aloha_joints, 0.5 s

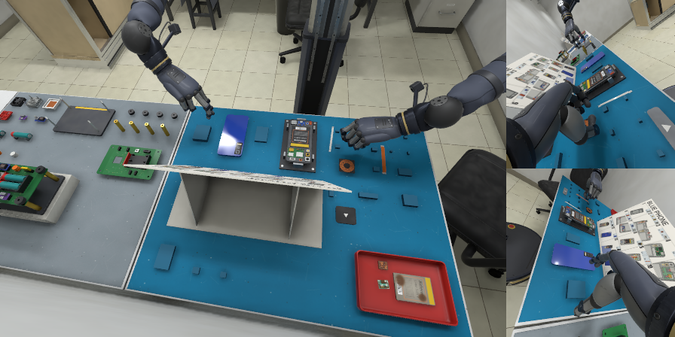R joints -17 53 2 107 85 -69 -68, 353 -331 113, 0 1 -100, 30 96 1, 94, tips 15 -8 124, 24 101 126, 6 102 125, -10 40 66, -21 39 60. L joints 19 58 -66 105 104 -28 -76, 330 142 50, 3 -27 -96, -16 95 -27, 7, tips 18 -31 106, 18 -64 108, 6 -43 74, -10 -40 66, -22 -39 60. Torso joints 843. Base. Camera 803 6 649, -46 -18 -87, -27 96 -5
[0.330, 1.008, -1.151, 1.829, 1.817, -0.494, -1.319, 0.08, 0.018, -0.031, 0.106, 0.018, -0.064, 0.108, 0.006, -0.043, 0.074, -0.010, -0.040, 0.066, -0.022, -0.039, 0.060, -0.292, 0.924, 0.032, 1.869, 1.491, -1.197, -1.194, 0.98, 0.015, -0.008, 0.124, 0.024, 0.101, 0.126, 0.006, 0.102, 0.125, -0.010, 0.040, 0.066, -0.021, 0.039, 0.060, 0.843, 0.000, 0.000, 0.000]

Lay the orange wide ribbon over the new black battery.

[0.238, 1.056, -0.954, 1.737, 1.614, -0.763, -1.210, 0.07, 0.018, -0.031, 0.106, 0.017, -0.063, 0.108, 0.006, -0.043, 0.074, -0.010, -0.040, 0.066, -0.021, -0.039, 0.060, -0.292, 0.924, 0.030, 1.867, 1.491, -1.197, -1.196, 0.99, 0.015, -0.009, 0.124, 0.024, 0.101, 0.126, 0.006, 0.102, 0.125, -0.010, 0.041, 0.066, -0.021, 0.039, 0.060, 0.843, 0.000, 0.000, 0.000]
